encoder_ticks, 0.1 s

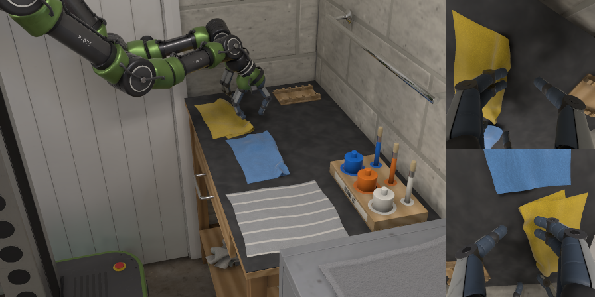R joints -31 35 55 -25 -58 -140, 662 81 858, 1 0 -100, -100 4 -1, 44, tips 0 -31 145, 12 30 146, -12 30 147. L joints 0 21 79 -15 -63 -158, 658 246 859, -1 1 -100, 94 34 -1, 44, tips 0 31 145, 12 -30 147, -12 -30 146. Torso joints 658. Base. Camera 279 -1358 1649, 16 83 -53, 97 -22 -5
1696,2451,2676,1765,1393,459,44,0,-31,145,12,30,146,-12,30,147,2047,2283,2950,1883,1331,250,44,0,31,145,12,-30,147,-12,-30,146,658,0,0,2048

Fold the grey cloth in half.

1698,2447,2684,1767,1390,455,44,0,-31,145,12,30,146,-12,31,147,2044,2282,2953,1881,1329,253,44,0,31,146,12,-30,146,-12,-30,146,658,0,0,2048
